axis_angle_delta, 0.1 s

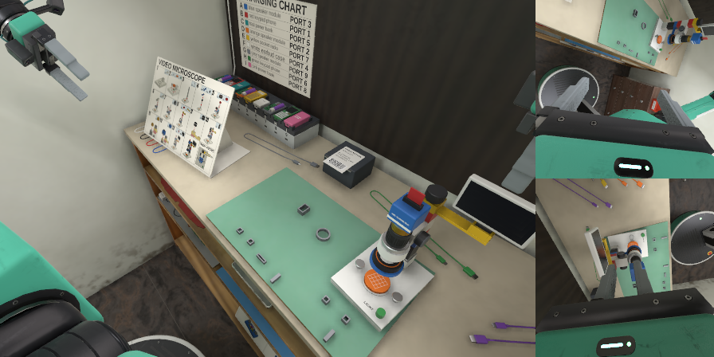R 498 -591 418, 3 -1 -100, -92 38 -3, 28. L 405 145 406, 13 -64 -76, -17 -77 62, 110. Camera 132 -470 651, 62 40 -68, 52 -85 -3

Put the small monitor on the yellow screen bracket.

done
